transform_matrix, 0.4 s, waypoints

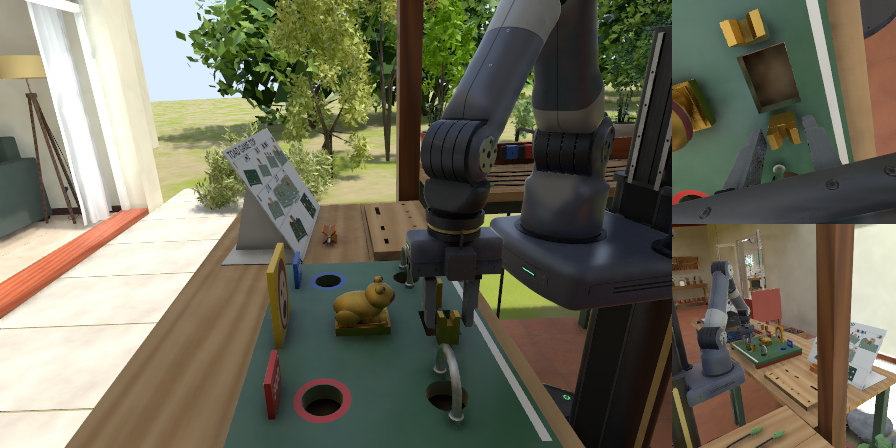R 397 241 85, 0 0 -100, -99 15 0, 40. Base. Camera 599 677 393, -12 -93 -34, -99 14 -5
matrix: -0.154 -0.988 0.002 0.397 -0.988 0.154 0.004 0.241 -0.004 -0.001 -1.000 0.085; gripper: 0.040
base: 0.000 0.000 0.000

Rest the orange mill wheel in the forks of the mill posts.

matrix: -0.154 -0.988 0.003 0.406 -0.988 0.154 0.005 0.197 -0.005 -0.002 -1.000 0.142; gripper: 0.043
